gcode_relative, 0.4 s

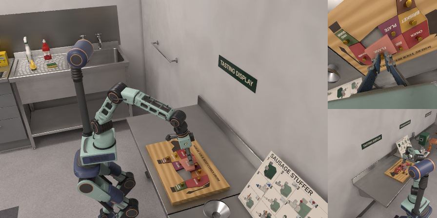R 499 -385 109, 25 -1 -97, 8 100 1, 15. Base. Camera 155 -1556 1142, 15 85 -50, 98 -19 -2

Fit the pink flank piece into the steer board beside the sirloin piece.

G91 G1 X-18.4 Y-16.9 Z-24.7 A-0.3 B-0.3 C2.2 S8.0
